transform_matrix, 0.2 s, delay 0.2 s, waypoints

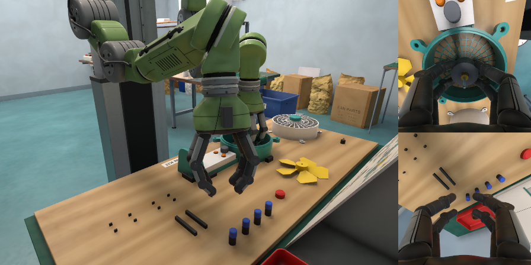R 601 -201 111, 17 -12 -98, 56 83 0, 30, tips 18 -23 147, 18 23 147, -18 23 146, -18 -23 147. L 427 88 54, 0 0 -100, -98 18 0, 32, tips 19 25 146, 18 -24 146, -18 -24 146, -18 24 146. Base. Camera 853 -475 351, -70 61 -37, 67 75 -2
right matrix: -0.808 0.562 0.173 0.601 0.550 0.827 -0.116 -0.201 -0.208 0.002 -0.978 0.111; gripper: 0.030; thumb: 0.018 -0.023 0.147; index: 0.018 0.023 0.147; middle: -0.018 0.023 0.146; ring: -0.018 -0.023 0.147
left matrix: -0.183 -0.983 0.000 0.427 -0.983 0.183 0.005 0.088 -0.005 0.001 -1.000 0.054; gripper: 0.032; thumb: 0.019 0.025 0.146; index: 0.018 -0.024 0.146; middle: -0.018 -0.024 0.146; ring: -0.018 0.024 0.146
base: 0.000 0.000 0.000

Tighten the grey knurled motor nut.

right matrix: -0.812 0.555 0.180 0.601 0.541 0.832 -0.123 -0.201 -0.218 -0.002 -0.976 0.111; thumb: 0.018 -0.023 0.146; middle: -0.018 0.024 0.146
left matrix: -0.905 -0.425 -0.001 0.427 -0.425 0.905 -0.001 0.087 0.001 0.000 -1.000 0.055; gripper: 0.017; thumb: 0.019 0.011 0.141; index: 0.018 -0.004 0.139; middle: -0.018 -0.004 0.139; ring: -0.018 0.003 0.138
